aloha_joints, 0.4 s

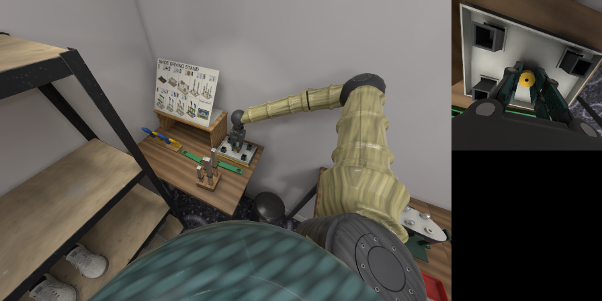R joints 104 57 50 106 90 61 97, 693 -371 46, 0 0 -100, -78 -62 0, 25. Torso joints 708. Base. Head -25 48. Camera 122 -34 755, 61 -28 -74, -41 -91 0
[1.823, 0.999, 0.870, 1.841, 1.575, 1.068, 1.697, 0.23, 0.708, 0.000, 0.000, 0.000, -0.428, 0.839]

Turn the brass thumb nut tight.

[1.829, 0.998, 0.864, 1.844, 1.570, 1.066, 2.506, 0.20, 0.708, 0.000, 0.000, 0.000, -0.426, 0.839]
